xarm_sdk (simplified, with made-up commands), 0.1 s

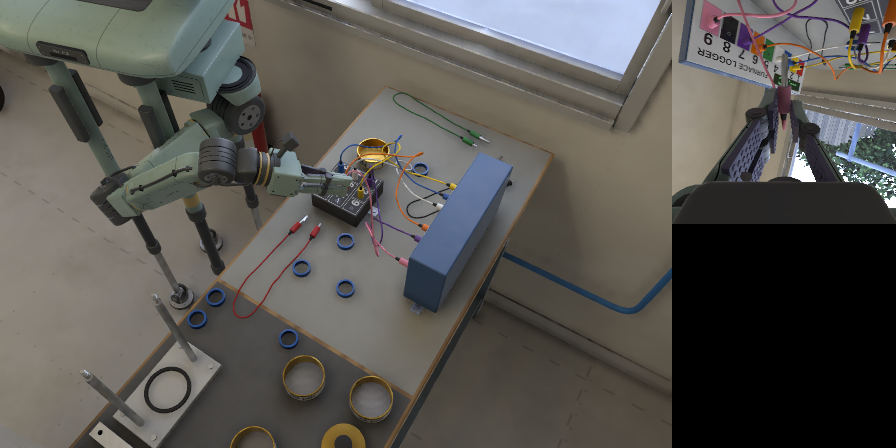R 574 -230 1102, 83 39 -40, -49 84 -21, 12. Base. Camera 808 -895 1963, -20 54 -82, 95 31 -3
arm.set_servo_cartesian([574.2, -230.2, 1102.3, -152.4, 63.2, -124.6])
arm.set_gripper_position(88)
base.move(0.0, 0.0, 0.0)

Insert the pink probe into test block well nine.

arm.set_servo_cartesian([557.4, -206.9, 1096.5, -156.0, 72.7, -128.4])
arm.set_gripper_position(1)
